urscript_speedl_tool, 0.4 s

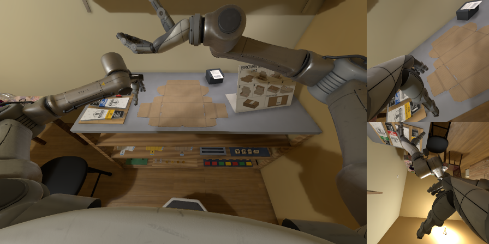R -122 99 420, -79 -50 36, -61 74 -29, 104, tips 9 -10 133, 25 112 135, 7 113 135, -11 113 131. L -233 468 530, 0 99 -11, -1 -11 -99, 104, tips 9 10 133, 25 -112 135, 7 -113 135, -11 -113 131. Base. Head 5 53. Camera 1490, 0 80 60, 100 0 0

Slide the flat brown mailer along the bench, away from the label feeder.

speedl(in_tool([0.299, -0.201, -0.032, 1.51, 1.54, 1.95]), a=5) # right
rq_move(0) # right
set_thumb([0.000, 0.000, 0.000]) # right
set_index([0.000, 0.000, 0.000]) # right
set_middle([0.000, 0.000, 0.000]) # right
set_ring([0.000, 0.000, 0.000]) # right
speedl(in_tool([0.000, 0.000, 0.000, 0.00, 0.00, 0.00]), a=5) # left
rq_move(0) # left
set_thumb([0.000, 0.000, 0.000]) # left
set_index([0.000, 0.000, 0.000]) # left
set_middle([0.000, 0.000, 0.000]) # left
set_ring([0.000, 0.000, 0.000]) # left
set_base([0.000, 0.000, 0.000])
set_head([0.00, 0.00])
